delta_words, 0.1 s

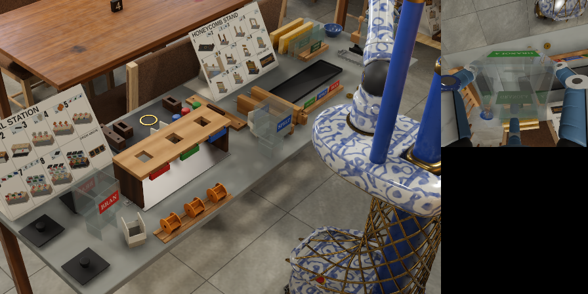R 660 1079 2163, 1 100 -2, -99 1 -10, 107, tips 0 -65 147, 55 30 147, -50 29 147. Base. Camera 1342, 1 62 79, 100 -1 0

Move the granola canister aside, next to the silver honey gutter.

R right 9 down 33 away 17 tipaway 1 ccw 9 close 15t502527500i470471495m519488498
